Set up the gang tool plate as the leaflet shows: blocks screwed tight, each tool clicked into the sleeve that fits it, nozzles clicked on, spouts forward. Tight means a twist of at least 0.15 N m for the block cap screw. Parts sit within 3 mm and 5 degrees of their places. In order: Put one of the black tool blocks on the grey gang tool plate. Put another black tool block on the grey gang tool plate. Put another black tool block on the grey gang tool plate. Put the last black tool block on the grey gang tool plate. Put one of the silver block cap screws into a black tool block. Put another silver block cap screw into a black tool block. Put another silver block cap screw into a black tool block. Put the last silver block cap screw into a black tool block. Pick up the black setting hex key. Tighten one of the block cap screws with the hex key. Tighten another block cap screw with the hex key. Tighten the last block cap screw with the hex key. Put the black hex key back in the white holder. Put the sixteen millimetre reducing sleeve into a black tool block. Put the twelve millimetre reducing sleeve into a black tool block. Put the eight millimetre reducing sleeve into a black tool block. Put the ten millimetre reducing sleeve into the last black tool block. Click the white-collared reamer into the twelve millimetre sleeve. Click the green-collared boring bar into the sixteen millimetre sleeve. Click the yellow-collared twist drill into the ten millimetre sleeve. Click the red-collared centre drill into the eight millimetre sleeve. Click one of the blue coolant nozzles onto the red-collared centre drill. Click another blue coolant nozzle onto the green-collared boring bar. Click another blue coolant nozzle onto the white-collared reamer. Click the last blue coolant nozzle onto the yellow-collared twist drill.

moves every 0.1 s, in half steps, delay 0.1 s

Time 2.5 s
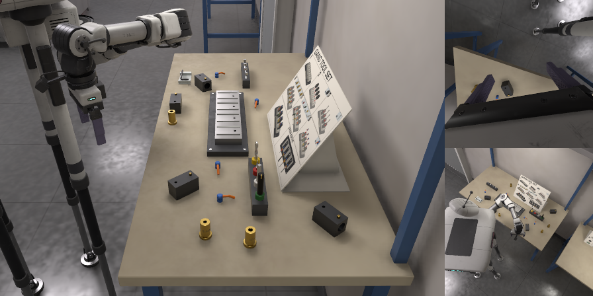C535 R418634462499600500444500583110e463593539

hold
R500494500
R500480500e500482500
R500464500e500464500
R499456498e500456500
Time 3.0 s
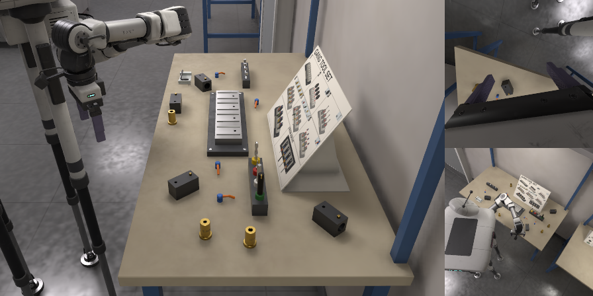C535 R418629462499600500444500583110e463589539

R500458500e500458500
R500466500e500462500
R500480500e503476501
R500494500
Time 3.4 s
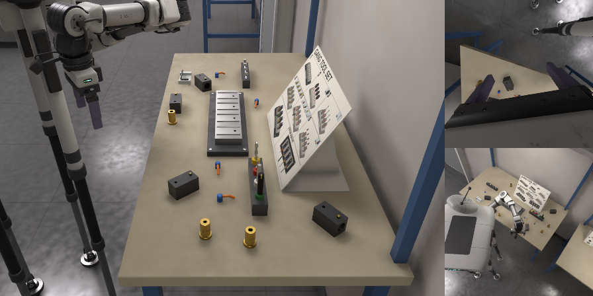C535 R418622462499600500444500583110e463582539

hold
hold
hold
hold
B497502494
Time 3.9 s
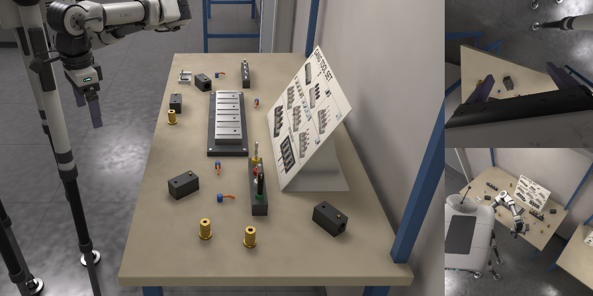C535 R418622462499600500444500583110e464582539

B490505480
B483510464
B479512456
B481511459
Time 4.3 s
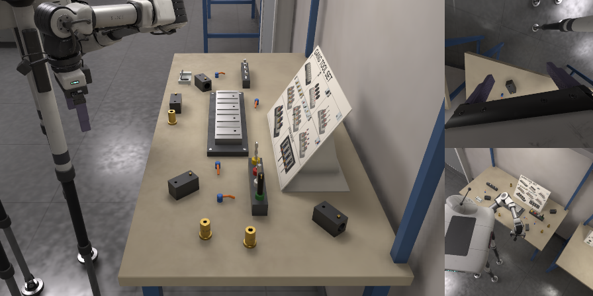C535 R407622456499600500451500587110e457582526

B488507474
hold
hold
hold
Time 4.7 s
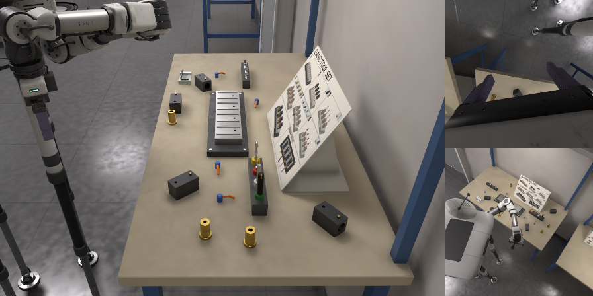C535 R397622451499600500456500590110e453582520

hold
hold
hold
hold
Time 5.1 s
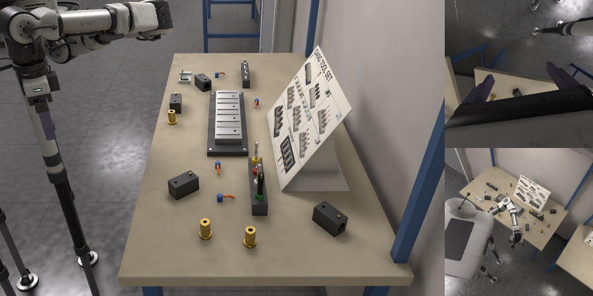C535 R397622451499600500456500590110e453582520

R514506503500498500460
R533514507500498500460
R561524514500496500460
R586534519500494500500
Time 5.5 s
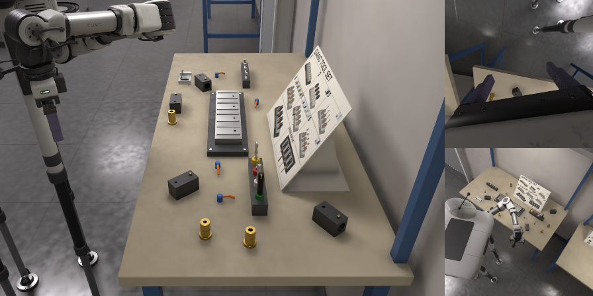C535 R405625452499600500455500589109e456584525

R601542521500492500500
R607546522502492499472
R607550522502492499500
R605552523499492498500
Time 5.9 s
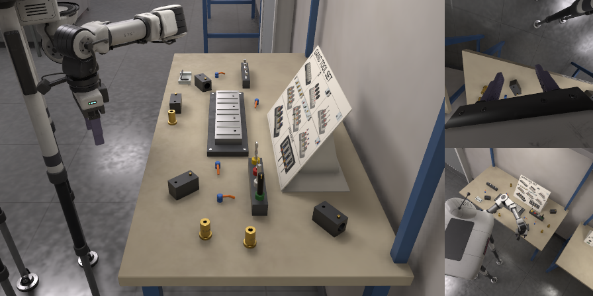C535 R427635457499600500449499586067e462592539

R605554523499492498500
R604556522500492500500
R603558520500492500500
R598562520501492497500e506538536
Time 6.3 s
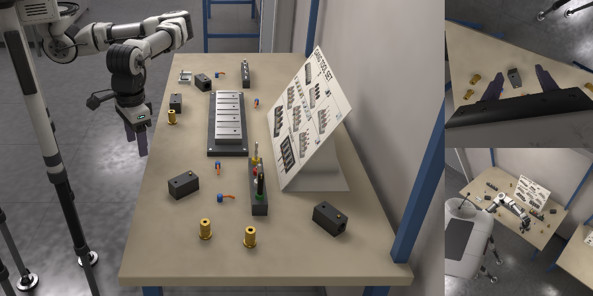C535 R451648461499600500444499583067e465599550

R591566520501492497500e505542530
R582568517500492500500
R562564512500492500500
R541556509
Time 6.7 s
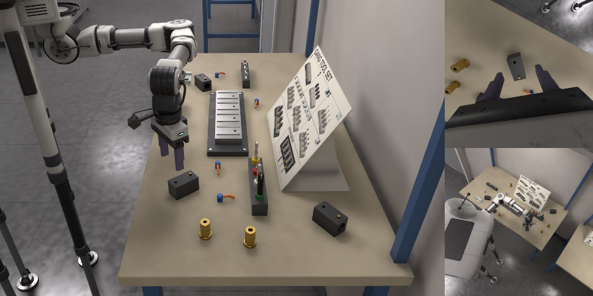C535 R468663465499600500439499579067e465608555

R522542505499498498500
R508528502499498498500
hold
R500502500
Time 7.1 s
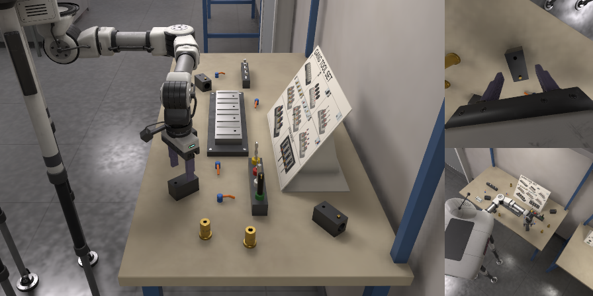C535 R471669466500600500438500579067e465611556

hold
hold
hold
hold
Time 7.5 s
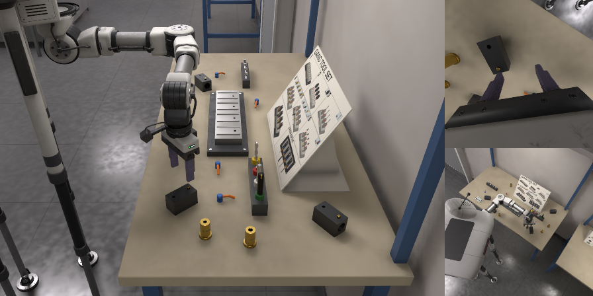C535 R471669466500600500438500579067e465611556

hold
R501494483500498500500
R502490466500496500500
R501490450500494500500
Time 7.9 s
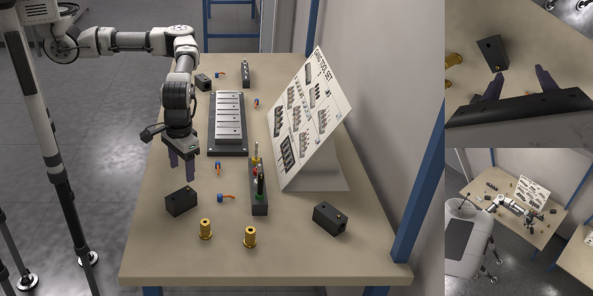C535 R472668462500600500437500578067e465610552

R501492442500492500500
R503502456500494500500
R502512477
R500510493
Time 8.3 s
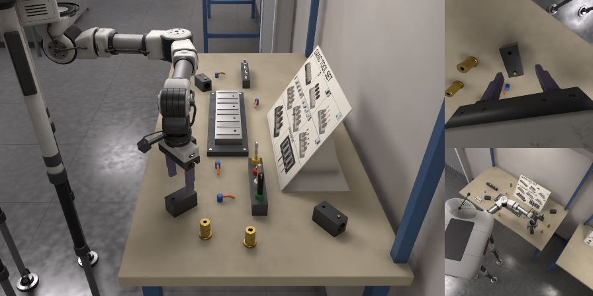C535 R472668453500600500434500575067e465610543

hold
hold
hold
hold
R500512488
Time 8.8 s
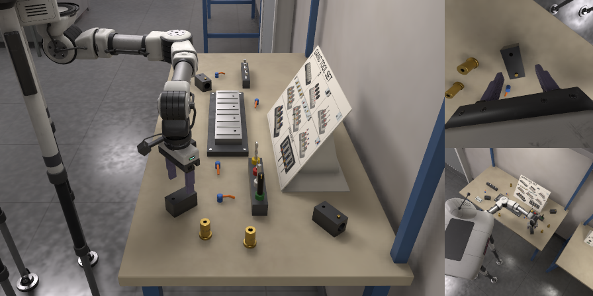C535 R472669453500600500434500575067e465610543

R498528478
R497544481502502499500
R500554493
R501546497
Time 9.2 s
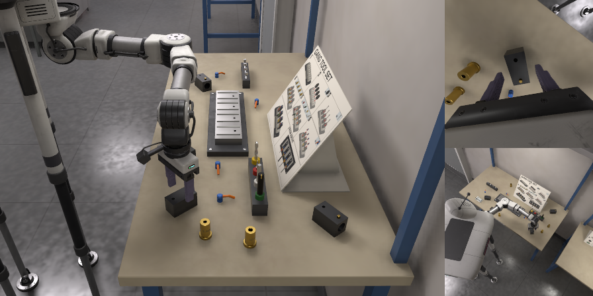C535 R471676449500600501435499576067e464614539

R500532500
R500516500
hold
hold
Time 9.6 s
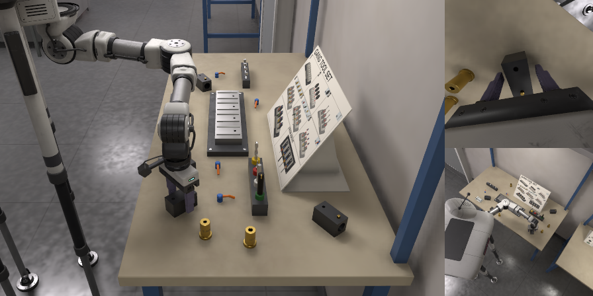C535 R472682449500600501435500576067e464617539

R500500500498500501460
R500500500500500500460
R500500500500500500460
hold
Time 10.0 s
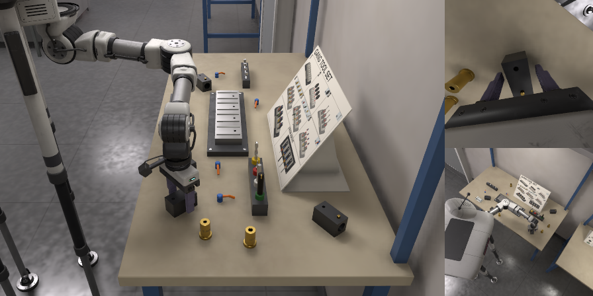C535 R472682449500600501435500576067e464617539

R500500500500500500460
R500500500500500500460
R500500500500500500490
R500500500500500500490
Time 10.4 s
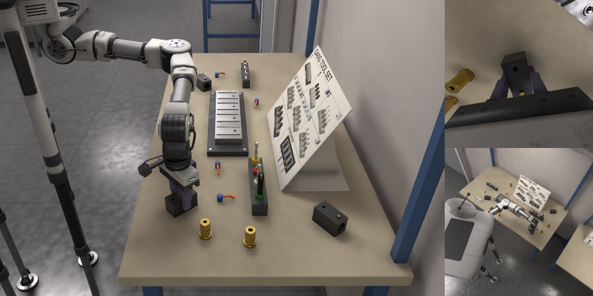C535 R472682449500600500435500576040e464617539

R500500500500500500490
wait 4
R500484500
R500466504500494500500
R506440520499474498500
R512420542499452498500
R520424568500440500500
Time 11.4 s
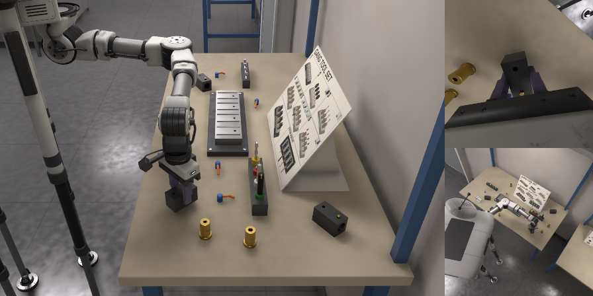C535 R472674452501600500425500566040e465611544

R525440584500434500500e504478581
R527454594500434500500
R527460599500434500500
R530464599500432500500
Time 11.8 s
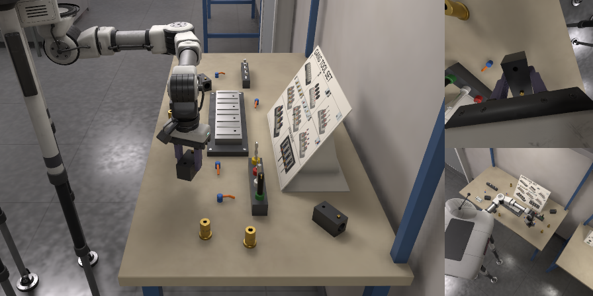C535 R478662471500600500403500523040e465607563

R529472602500432500500
R529476602500434500500
R529478602500434500500
R529482602499434498500
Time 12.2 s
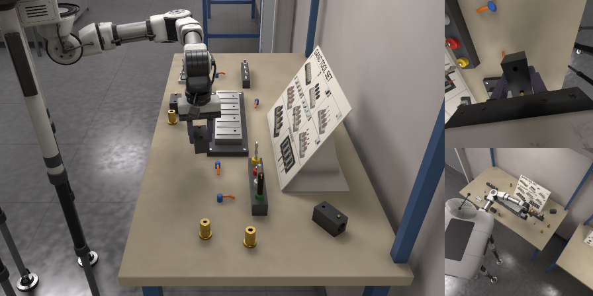C535 R485657493500600500404500472040e461604583

R529486602499434498500
R529490602500434500500e466502576
R529494602500434500500
R529500602500434500500
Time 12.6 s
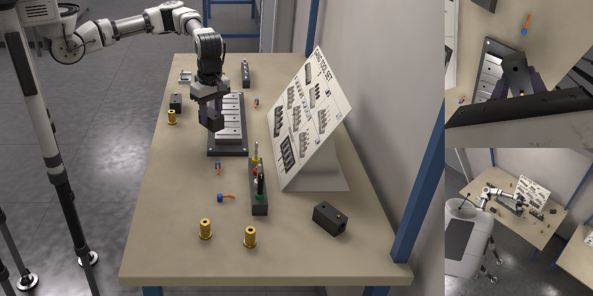C535 R492655516500600500430500429040e453604600

R529504602500434500500
R528512596500436500500
R525520588500440500500
R518528569502450499500
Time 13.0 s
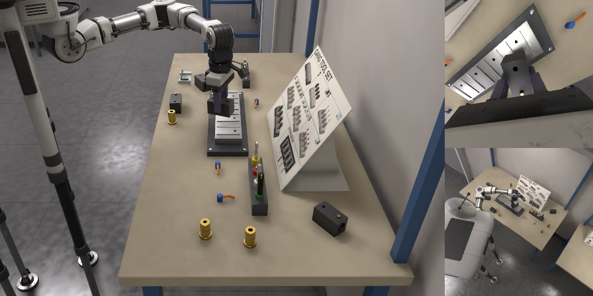C535 R499659538500600500473500404040e445605612

R513532546502460499500
R507526522500474500500
R503516508500484500500
R499506503
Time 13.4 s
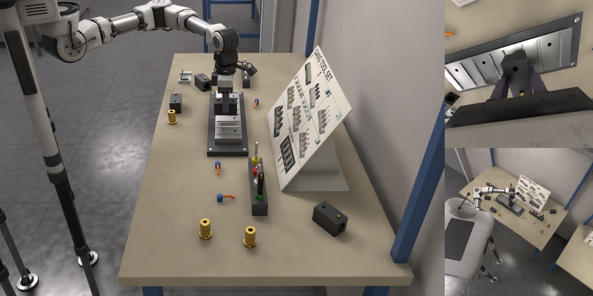C535 R501666546500600500499500400040e443608615

hold
hold
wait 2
R503496501498500501500
R507500500
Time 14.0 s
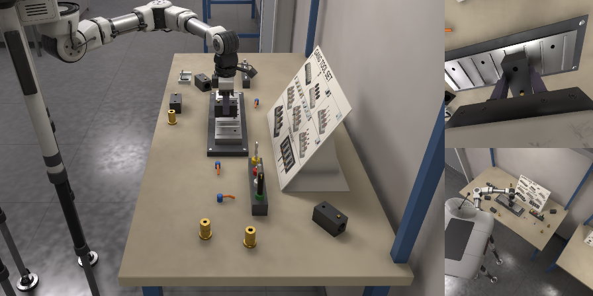C535 R501667547500600500501500400040e443608615

R507504500498500501500
R503504501
R500504500
R497504499
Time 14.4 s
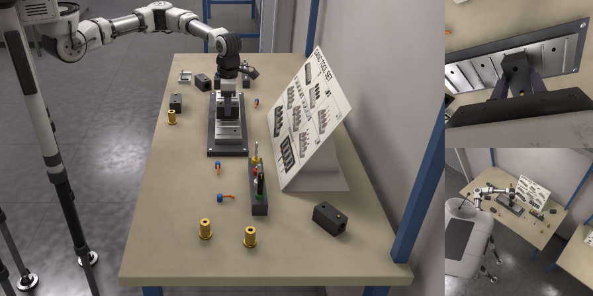C535 R503669547499600499501499400040e443610615

R497504499
R500502500
hold
hold
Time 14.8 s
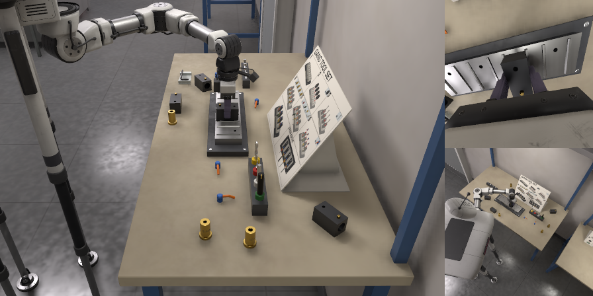C535 R503670547499600499501499400040e443610615

hold
R499500498500500500516
hold
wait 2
R498500501
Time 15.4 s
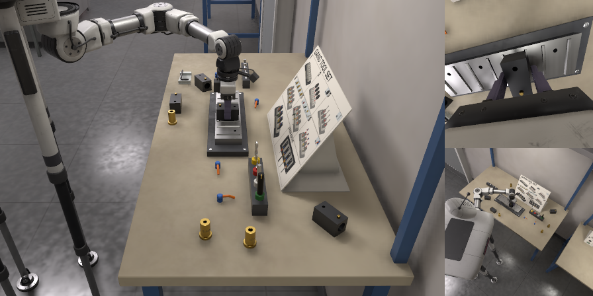C535 R502670547499600499501499400056e443610615

hold
hold
hold
R500484500
R499464503
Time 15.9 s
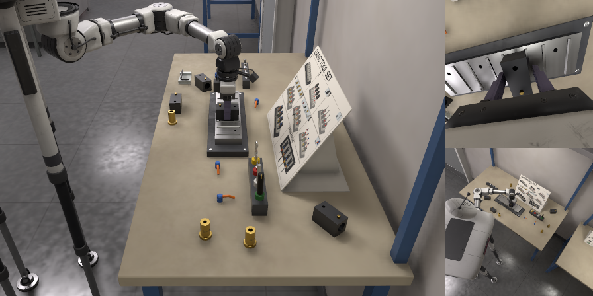C535 R502670547499600499501499400056e443610615

R499442506500504500500
R494430513500508500510
R485432543500520500500
R474446578500532500500e447488550
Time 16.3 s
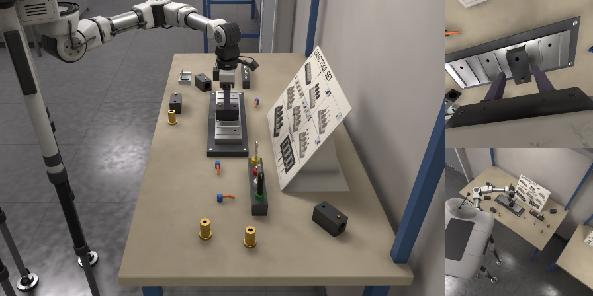C535 R501657549499600499496499400056e440603618

R466464602500538500500
R463482614500540500500
R463494616500542500500
R463502616500542500500
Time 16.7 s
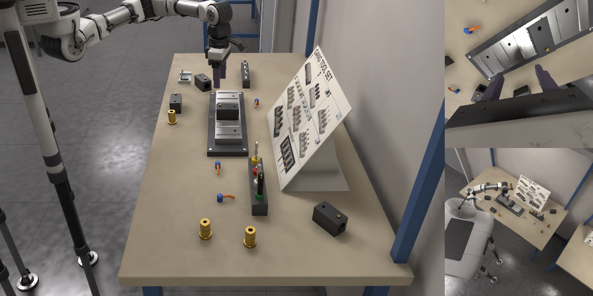C535 R494650572500600499467499405066e423603632

R461508617501540502500
R461514617501540502500
R461522615501540502500
R463528614500540500500
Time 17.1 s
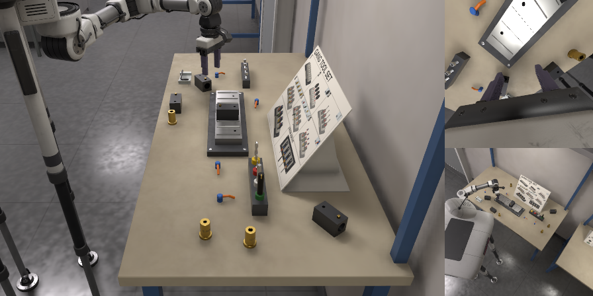C535 R486653598500600499440499420066e405607641

R464534608502540499500
R468542599502538499500e439530515
R476546577501532502500
R483548556501526502500
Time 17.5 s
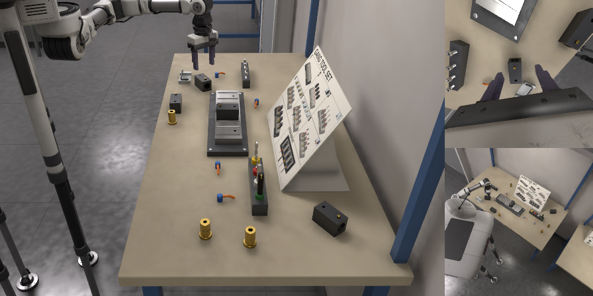C535 R479661621501600499420500440066e391613645

R492538531502518499500
R496528512500510500500
R499514503500506500500
hold
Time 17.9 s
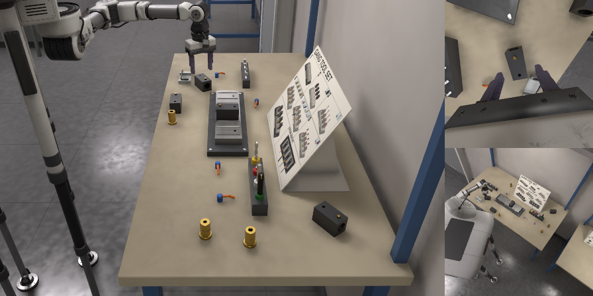C535 R477668627500600499413500451066e389616645

hold
hold
hold
R504514500500498500500
R506532498
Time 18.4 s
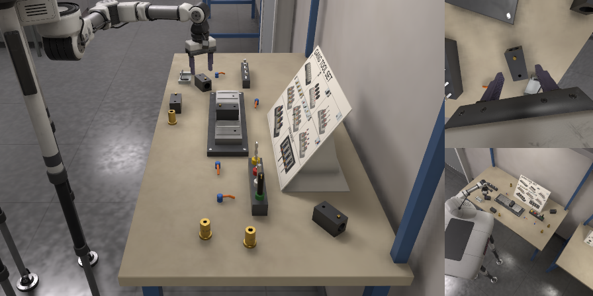C535 R477670627500600500413500451066e389616645

R504546500
R503552501
R500544500
R500528500
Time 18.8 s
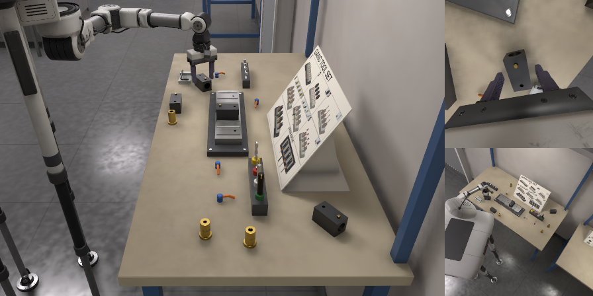C535 R478680627500600500413500451066e389621644

R500514500
hold
hold
R500498500500500500460
R500498500500500500460
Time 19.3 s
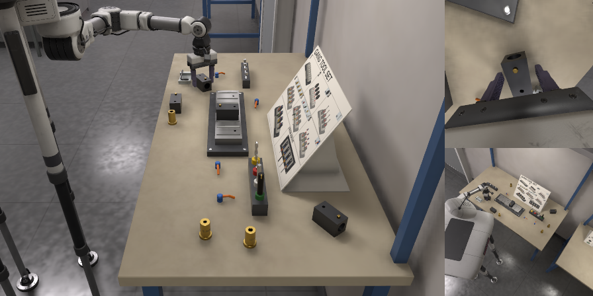C535 R478682627500600500413500450066e389622644

R500500500500500500460
R500500500500500500460
R500500500500500500460
R500500500500500500490
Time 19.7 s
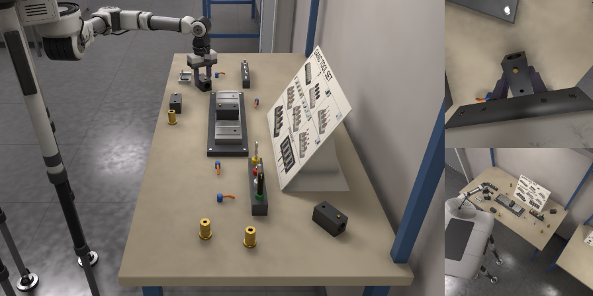C535 R478682627500600500413500451040e389621644

R500500500500500500490
R500500500500500500490
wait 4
R500486500e500500500
R500472500501502502500
R502460496502518499500
R507450488500536500500
